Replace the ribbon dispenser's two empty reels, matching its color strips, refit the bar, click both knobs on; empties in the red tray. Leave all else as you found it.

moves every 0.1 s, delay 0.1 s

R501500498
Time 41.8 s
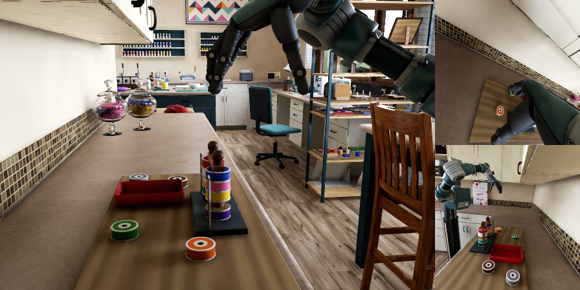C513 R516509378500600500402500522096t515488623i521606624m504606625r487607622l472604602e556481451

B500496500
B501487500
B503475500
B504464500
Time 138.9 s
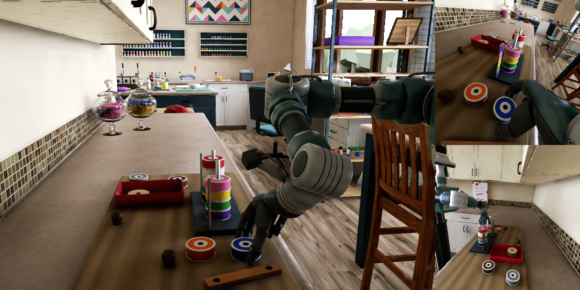C513 R516584412459591497492500600068t515505624i524588625m506589625r490540566l479539560e541522465

Ri500495500m500495500
Rt500504500i500495500m500495500
Rt500504500i500495500m500495500
Rt500504500i500495500m500495500
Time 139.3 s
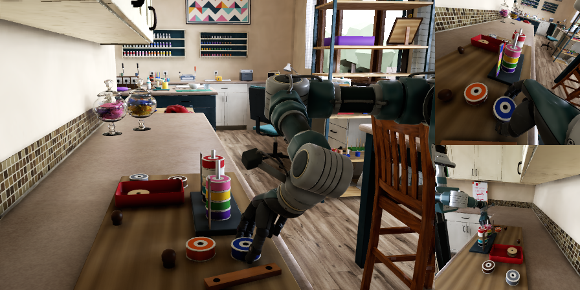C513 R516584412459591497492500600056t515510625i524581625m506582625r490540566l479539560e541522465

Rt500504500i500495500m500495500
Rt500504500i500495500m500495500
Rt500499500i500501500m500498500
Rt500504500i500499500l500500499
Rt500510499i500497500m500497499r500500497l500500498
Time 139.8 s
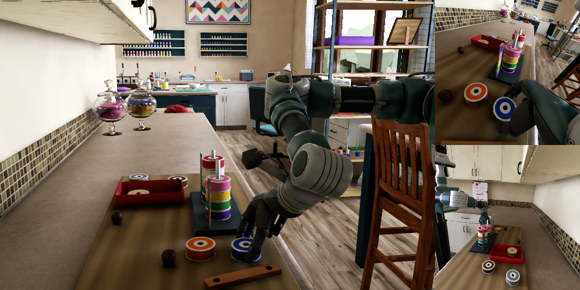C513 R516584412459591497492500600052t515511625i524579625m506578626r490540566l479539560e541522465

Rt501513499i499494500m500495499l501500497
R501498499r500500497
R501492499t501513499i499493499m500493499r500500497l501500497
R501486499r500500497
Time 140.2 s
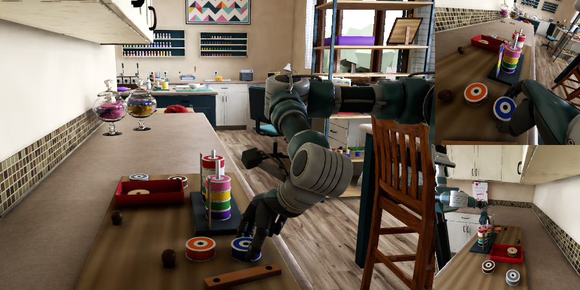C513 R516583412459591497492500600050t515513624i523578626m506578626r490540562l479539556e541521465

R501485500i500493499r500500497l500500498
R501487500m500493498r500500497l500500498
hold
R501497499r500501498l500501498
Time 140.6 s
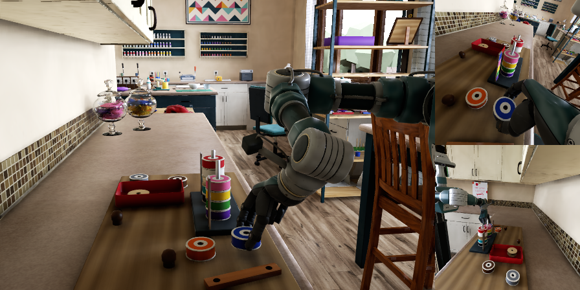C513 R516578412459591497492500600049t515513625i524577626m506577625r491540559l479539554e542519466

hold
hold
Rr499501499l500501499
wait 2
R500490500r500501499l500501499e501489500
R500479502e502480502
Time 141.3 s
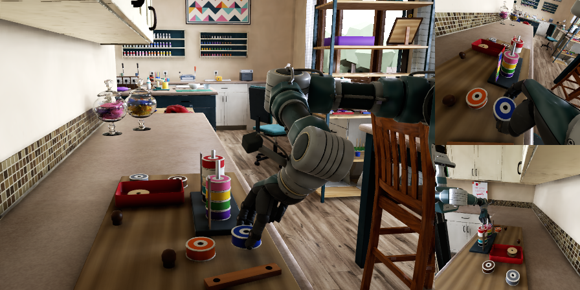C513 R516577412459591497492500600049t515513625i524577626m506577625r490541557l478541552e542517466

R499467506e505469507
R497460512e510455510
R493457519e517443514
R491458526e523440517
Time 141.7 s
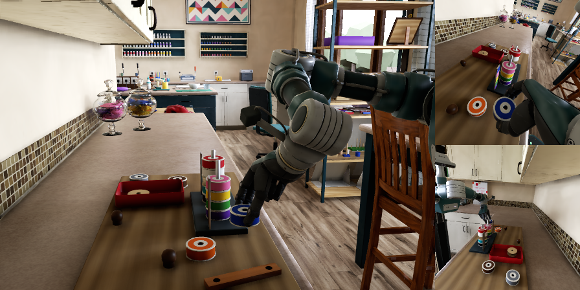C513 R514563415459591497492500600049t515513625i524577626m506577625r490542556l478542551e546499470

R490463532500501500500e526447521
R488468536e524464527
R486474540
R486480542
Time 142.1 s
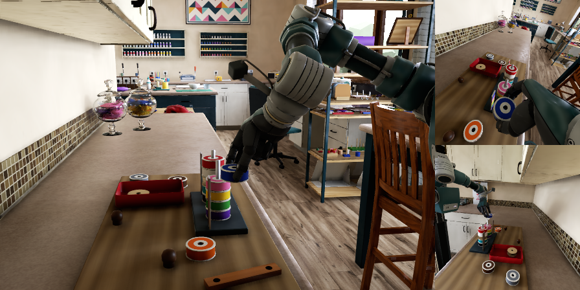C513 R510548429459591497493500600049t515513625i524577626m506577625r490542556l478542551e556482481

R487487541e519488528
R489494536e517488521
R492501524e510496515
R495507514
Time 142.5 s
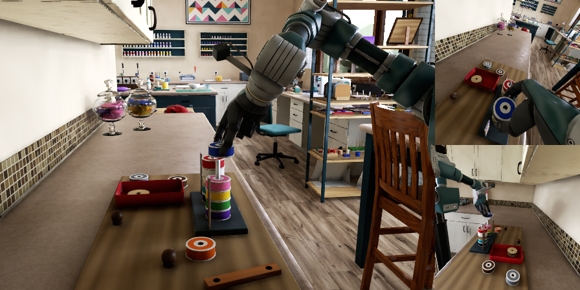C513 R504544446460591497493500600049t515513625i524577626m506577625r490542556l478542551e563479492

R498506505
R500502501
hold
hold
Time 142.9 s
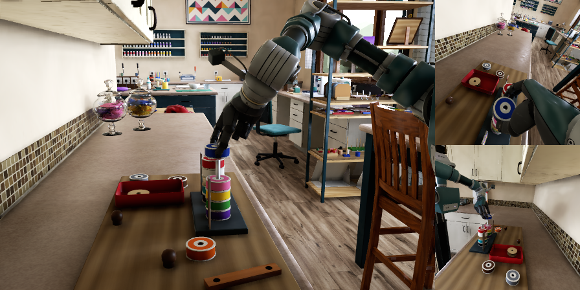C513 R503546449460591497493500600049t515513625i524577626m506577625r490542556l478542551e563480493

hold
R501504498
R501508498
R501512498
R501514499
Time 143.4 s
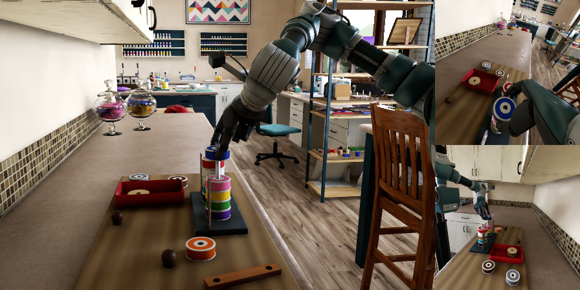C513 R503548449460591497493500600049t515513625i524577626m506577625r490542556l478542551e561481493

R501519499
R501522499
R501519499
R501514499
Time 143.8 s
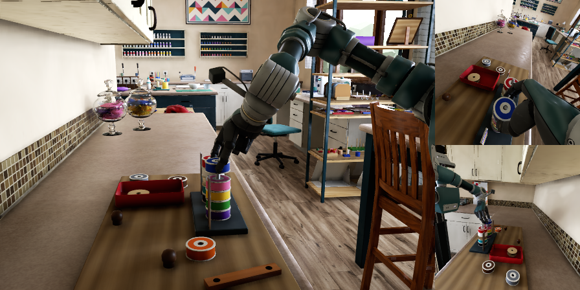C513 R503556449459591497493500600049t515513625i524577626m506577625r490542556l478542551e559485492

R501507498
hold
hold
hold
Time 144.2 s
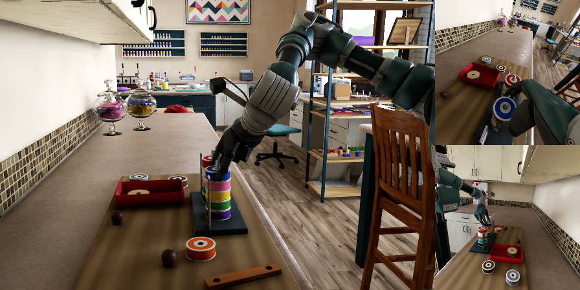C513 R503559449459591497493500600049t515513625i524577626m506577625r490542556l478542551e558486492

hold
R501500499t501507500i499497500m500497500
R501498499t499500500i500499500m500499500
Rt500499500i500501500m500501500
R501496498t500499500i500502500m500502500
R501488499t500499500i500503500m500503500
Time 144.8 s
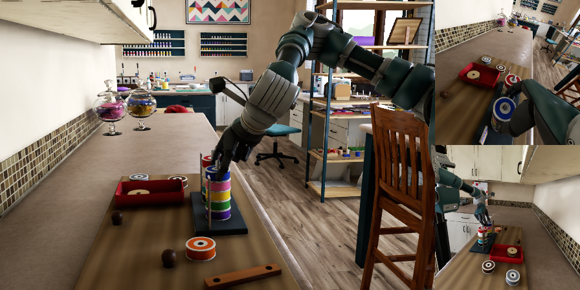C513 R503558449460591497493500600053t515511625i524578626m506579626r490542556l478542551e559486492

R500479500t500498500i500503500m500503500
R500470507t500493500i500509500m500509500r500499504l501498502
R499466515t500494500i500509500l500499503
R498473527m500506500r500497504l500498506
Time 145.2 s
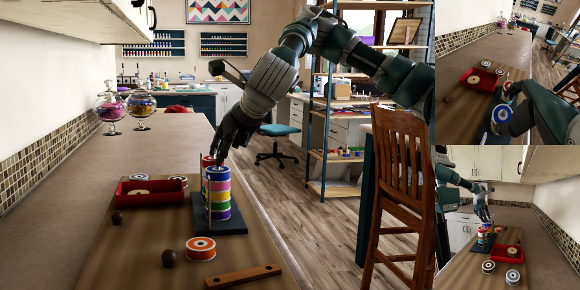C513 R502547452459591497493500600066t515505625i524587626m506587626r490541559l479541553e563481496

R497487537t500499500r500499505l500499504
R496505541e516505527
R496519537r500501503l500500502
R498527525r500500502
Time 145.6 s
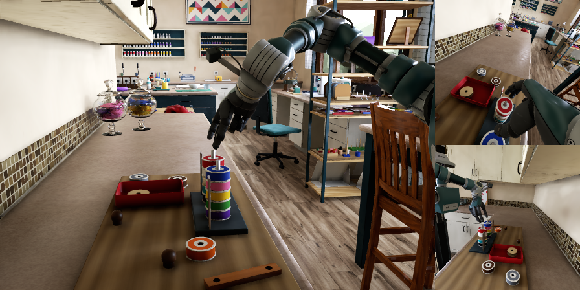C513 R500547469460591497493500600070t515504625i524589626m507588626r490540564l478540557e570482507

R500530512r500500502
R501525503l501500501
R501518500
R501508499l501500501
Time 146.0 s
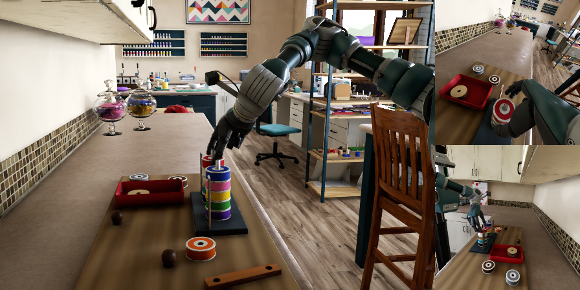C513 R500558472459591497493500600070t515504625i524589626m507588626r490540566l479540559e569488509

hold
hold
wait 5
R500499498
hold
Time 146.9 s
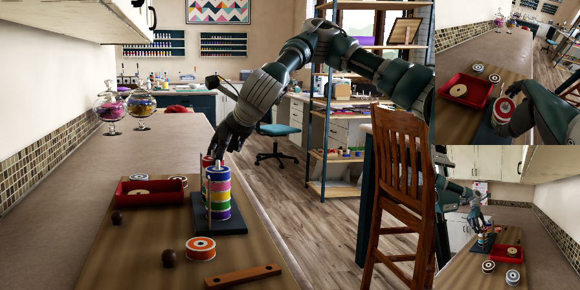C513 R500559472459591497493500600070t515504625i524589626m507588626r490540566l479540559e569488509

R501500498
hold
Rt500501500i500499500m500497500
Rt500503500i500496500m500495500
Rm500495500
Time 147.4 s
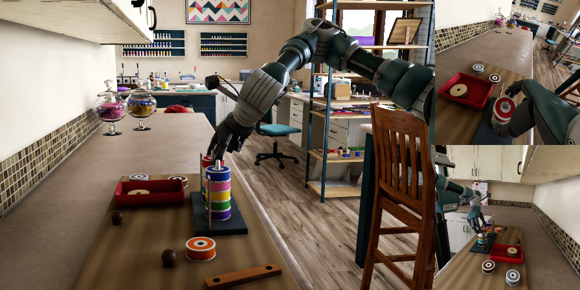C513 R500559472459591497493500600068t515505625i524589626m506587626r490540566l479540559e568488509

Rt500503500i500496500m500495500
Rt500503500i500496500m500495500
Ri500496500m500495500
Rt500503500i500496500m500495500
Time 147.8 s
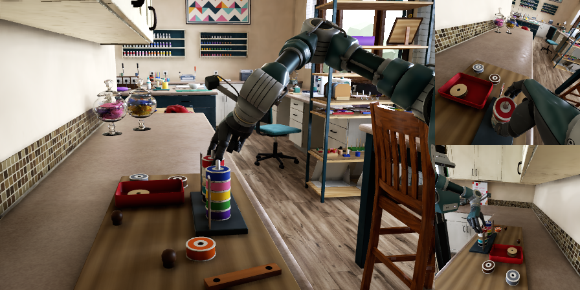C513 R500559472459591497493500600059t515508625i524583626m506580626r490540566l479540559e568488509

Rt500503500i500495500m500494500
Rt500504500i500495500m500500499
Ri500495500
Rt500500499i499499500m500498500
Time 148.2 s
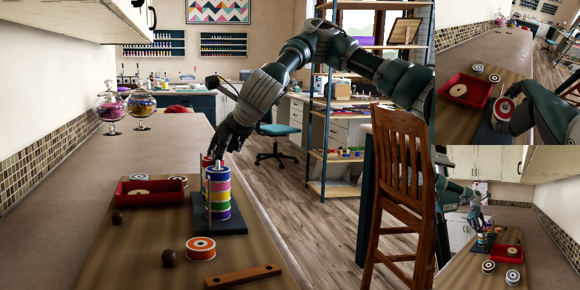C513 R500559472459591497493500600052t515511625i524578626m506578625r490540566l479540559e568488509

Rt500504499i499497499m500495499r500500499
Rt500509499i499495499m500493499r500500497l500500498
Rt501511499i499493499m500493498
R501498498r500500497l500500497
R501491498t501512499i500493499m500492499r500500497
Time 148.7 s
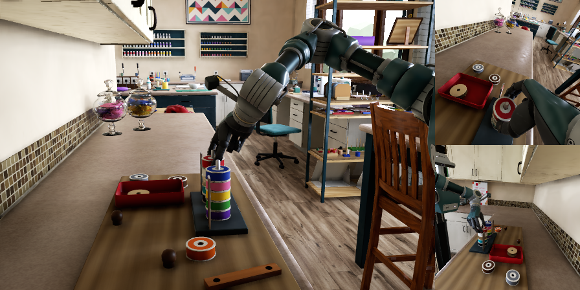C513 R500559472459591497493500600050t515512624i524577625m506577625r490540563l479540557e568488509

R500482498r500500497l501501498
R500474498r500500497l501501498
R500472498r500500497l500501498
R500476498
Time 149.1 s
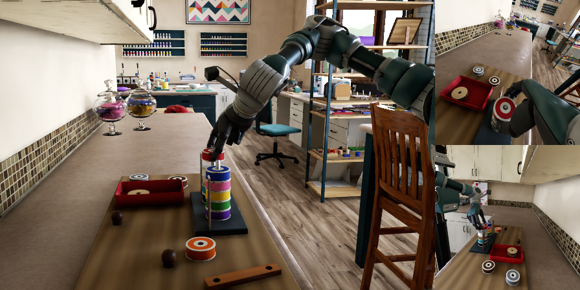C513 R500551472459591497493500600050t515513624i524577625m507577626r490540560l479541554e571484509

R500483497r500501498l500500498
R500491498
Rr499501498l500501498
hold
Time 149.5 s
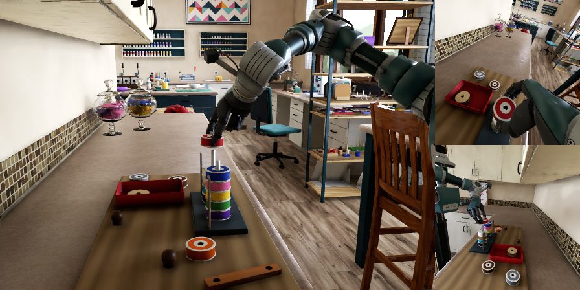C513 R500545472460591497493500600050t515512624i524577625m507577626r490541557l479541552e572483509

hold
Rr500502499
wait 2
R500497510
R498495523
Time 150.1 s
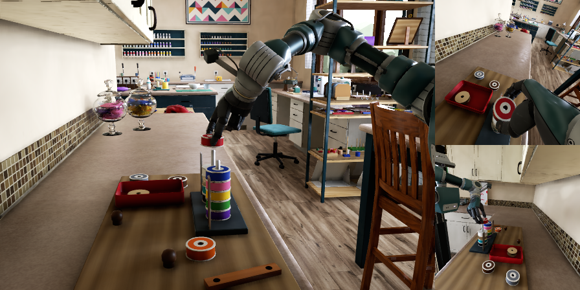C513 R499545473460591497493500600050t515512624i524577625m507577626r490543556l478542551e573483510

R497495536e519502519
R496499544
R496507547
R496517545
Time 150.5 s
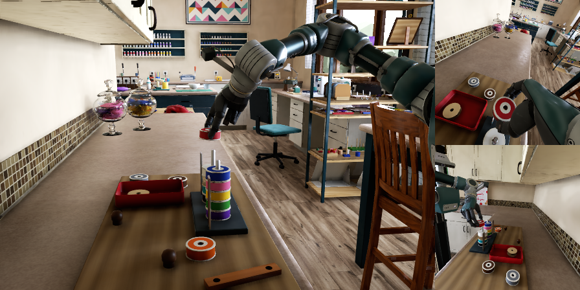C513 R497545491460591497493500600050t515512624i524577625m507577626r490543556l478542551e581486519

R497528538
R498537531501499501500
R499544522e501531515
R500547514e497532511
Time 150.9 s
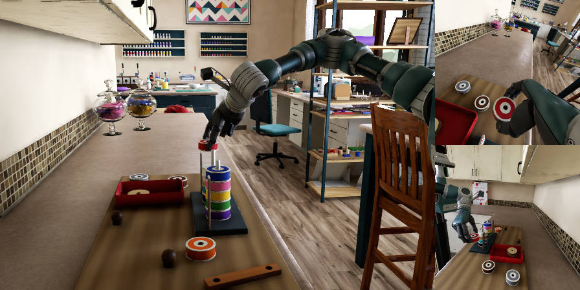C513 R496560506459591497492500600050t515512624i524577625m507577626r490543556l478542551e584496526

R500547507500500500500e493526505
R501544502
R501535499e493522502
R501525499e496522503
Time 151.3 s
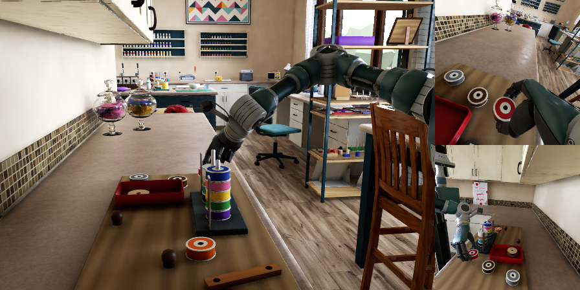C513 R495579508459591497492500600050t515512624i524577625m507577626r490543556l478542551e581506528

R501517499e497517502
R502512499
R501506498
hold
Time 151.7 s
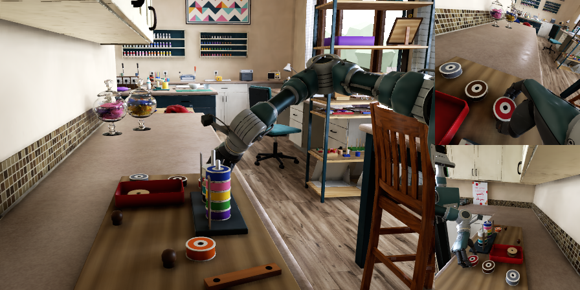C513 R495584508459591497492500600050t516512624i524577625m507577625r490543556l478542551e580511528

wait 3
R501499499t500506500i499497500m500496499
R501498499t500501500i500499500m500499500
Rt500499500i500501500m500501500
R501496498t500499500i500502500m500502500
R501486498t500498500i500503500m500503500
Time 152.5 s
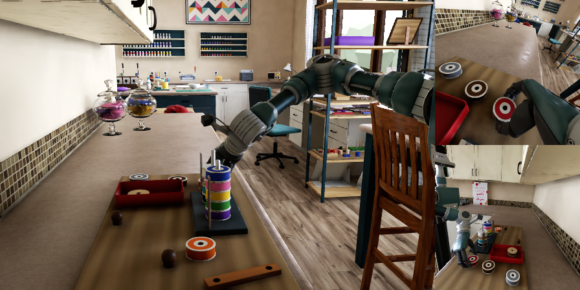C513 R495584508459591497492500600053t516510624i524578625m507578626r490543556l478542551e580510528

R500474498t500498500i500503500m500503500
R501462496t500493500i500509500m500510500r500500503l500498502
R501453493t500495500i500509500r500499504l500499503
R502448488t500497500r500498507l501498506
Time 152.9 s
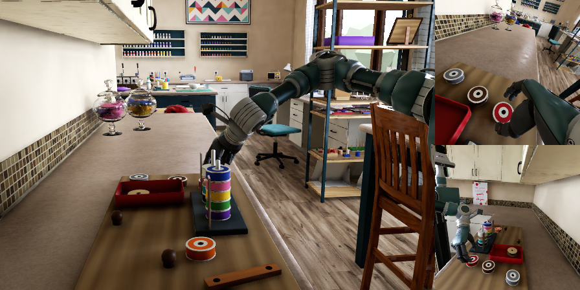C513 R496572507459591497492500600064t515506624i524585625m507585626r490542557l478541552e583505529

R502449481i499502500e501475492
R503454472r500500503l500500503e495476488
R503461463r500500502l500500502e490479485
R505473455500501500500r500500502
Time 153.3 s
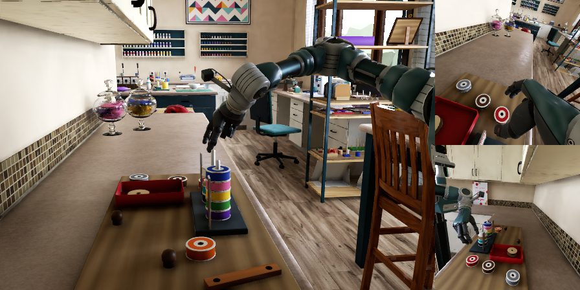C513 R497551498459591497492500600069t515504624i524589625m507589626r490541563l478540558e581495524

R505486450
R505505451r500500502l501500501
R506521456
R505533469
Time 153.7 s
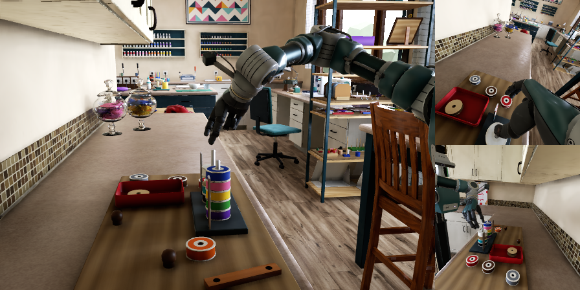C513 R499549478459591497493500600069t515504624i523589625m507589626r490541566l479539559e571492515

R503536483
R502531493
R501521498
R501511499e498503499
